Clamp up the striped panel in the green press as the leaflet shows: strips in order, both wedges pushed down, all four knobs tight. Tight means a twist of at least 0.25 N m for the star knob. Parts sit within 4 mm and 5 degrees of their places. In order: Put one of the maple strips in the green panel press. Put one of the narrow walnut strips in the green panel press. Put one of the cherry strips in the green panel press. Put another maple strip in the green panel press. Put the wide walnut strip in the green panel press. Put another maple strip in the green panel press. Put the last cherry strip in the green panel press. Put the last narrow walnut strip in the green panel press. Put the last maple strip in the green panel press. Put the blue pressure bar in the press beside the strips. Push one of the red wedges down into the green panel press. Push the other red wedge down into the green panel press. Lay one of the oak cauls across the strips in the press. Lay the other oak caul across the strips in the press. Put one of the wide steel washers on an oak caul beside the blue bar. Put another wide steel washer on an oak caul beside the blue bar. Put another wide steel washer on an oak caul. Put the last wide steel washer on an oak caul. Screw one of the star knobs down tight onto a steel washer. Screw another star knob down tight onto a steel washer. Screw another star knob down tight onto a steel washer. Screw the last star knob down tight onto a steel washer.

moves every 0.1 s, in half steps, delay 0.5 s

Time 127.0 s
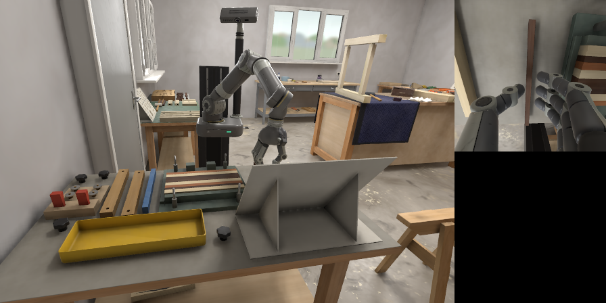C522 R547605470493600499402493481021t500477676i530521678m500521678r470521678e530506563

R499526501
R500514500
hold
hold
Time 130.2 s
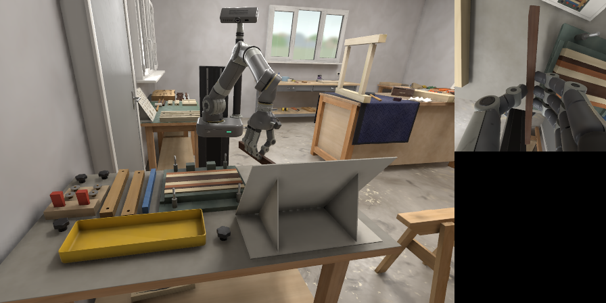C522 R531590473495600496416494446008t500484675i530515678m500515677r470515678e515492570

R397502519501432501500
R403520520500434500500
R412540519500442500500
R444548512500464500500
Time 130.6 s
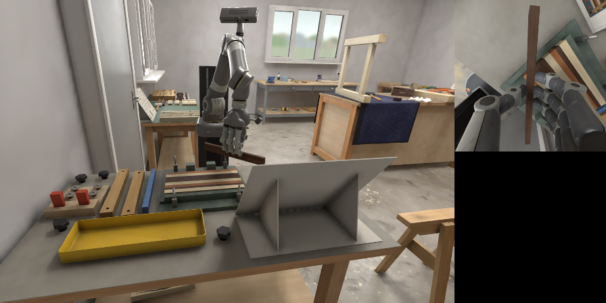C522 R504591479498600493463493407008t500484675i530515678m500515677r470515678e500485575

R477548504501486501500
R496534501
R500518500500500500500
R500506500
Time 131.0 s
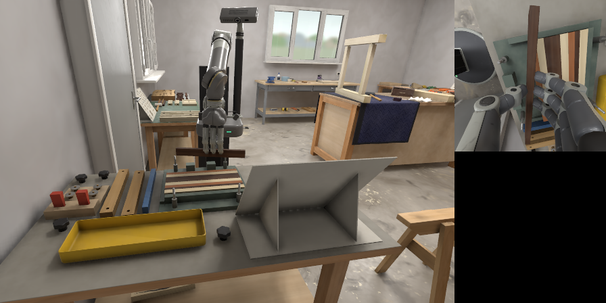C522 R484594483501600493507493400008t500484675i530515678m500515677r470515678e490483576

R500502500500500500500
hold
hold
hold
